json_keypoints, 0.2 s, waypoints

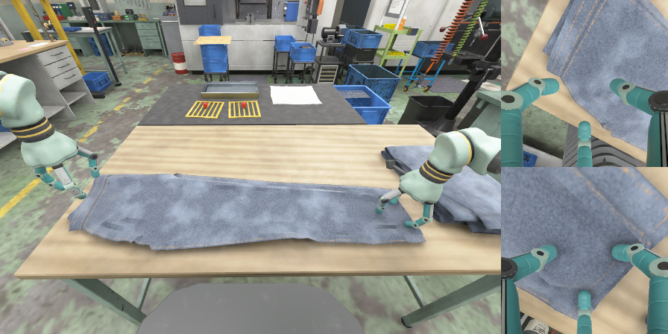R 472 -432 22, 0 15 -99, 1 -99 -15, 76, tips 0 -46 146, 40 23 146, -40 23 146. L 471 450 139, 0 0 -100, 92 -38 0, 70, tips 0 43 147, 37 -21 147, -37 -21 147. Base. Head 0 41. Camera 109 0 518, 75 0 -66, 0 -100 0
{"right": {"points": [471.5, -450.4, 140.5, 471.4, -384.9, 29.1, 472.5, -479.5, 14.6], "thumb": [0.0, -45.8, 146.3], "index": [39.8, 22.6, 146.0], "middle": [-39.8, 22.9, 145.9]}, "left": {"points": [470.6, 450.7, 259.3, 512.4, 432.9, 139.5, 429.4, 467.5, 139.1], "thumb": [0.0, 43.1, 146.9], "index": [37.3, -21.2, 146.5], "middle": [-37.2, -21.4, 146.7]}, "base": [0.0, 0.0, 0.000], "head": [0.001, 0.720]}

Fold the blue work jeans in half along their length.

{"right": {"points": [470.9, -452.9, 137.7, 470.5, -390.7, 26.0, 471.4, -477.5, 12.3], "thumb": [0.0, -44.8, 146.3], "index": [38.8, 22.6, 146.0], "middle": [-38.8, 22.9, 145.9]}, "left": {"points": [470.4, 450.6, 259.5, 512.4, 432.8, 139.7, 429.1, 467.5, 139.4], "thumb": [0.0, 42.4, 146.4], "index": [37.5, -21.2, 146.5], "middle": [-37.5, -21.1, 146.7]}}
